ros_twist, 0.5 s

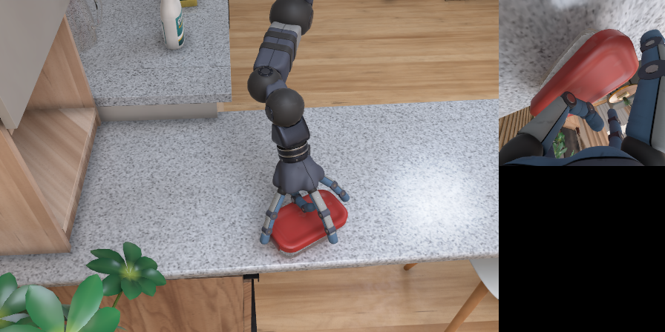R 436 -111 60, 41 12 -90, 86 28 43, 43, tips 0 27 97, 102 0 138, 0 86 147, -103 0 138. Base. Camera 936 -353 842, -64 15 -75, 23 97 0

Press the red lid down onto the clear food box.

twist: {linear: {x: -0.002, y: 0.011, z: 0.047}, angular: {x: -0.05, y: -0.08, z: -0.52}}
gripper: {position: 0.043}
thumb: {thumb_x: 0.000, thumb_y: 0.000, thumb_z: 0.000}
index: {index_x: 0.000, index_y: 0.000, index_z: 0.000}
middle: {middle_x: 0.000, middle_y: 0.000, middle_z: 0.000}
ring: {ring_x: 0.003, ring_y: 0.000, ring_z: 0.001}
cmd_vel: {linear: {x: 0.000, y: 0.000}, angular: {z: 0.000}}
